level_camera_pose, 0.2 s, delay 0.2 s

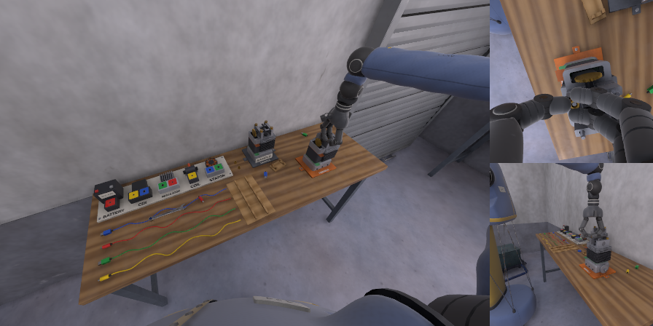R 402 587 675, 0 100 0, -12 1 99, 0, tips 0 -12 158, 15 7 159, -15 7 159. Base. Head -4 47. Camera 795, 0 74 67, 100 1 0
R600647419500600500488501599000t500500500i500500500m500500500 B500500500 E500500

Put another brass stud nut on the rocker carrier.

R600647419500600500551500586000t500503498i500498499m500498499 E501500
